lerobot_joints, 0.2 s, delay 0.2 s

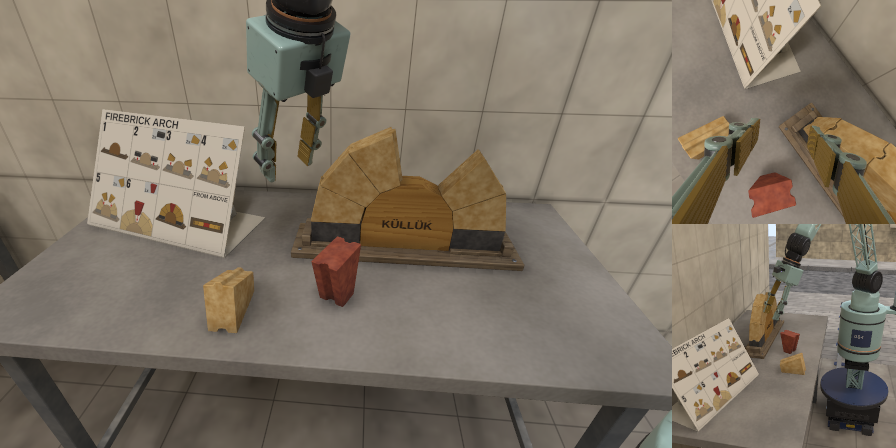R joints 37 20 120 -24 21 27, 578 -469 261, 20 -33 -92, -69 -72 11, 71. Torso joints 20. Camera 432 149 514, 8 -84 -53, -100 -9 0
{"j1.pos": 36.7, "j2.pos": 19.7, "j3.pos": 120.2, "j4.pos": -24.3, "j5.pos": 20.6, "j6.pos": 27.2, "grip.pos": 41, "t1.pos": 20.0}

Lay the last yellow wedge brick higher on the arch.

{"j1.pos": 29.2, "j2.pos": 22.0, "j3.pos": 122.1, "j4.pos": -42.7, "j5.pos": 21.8, "j6.pos": 62.6, "grip.pos": 41, "t1.pos": 20.0}
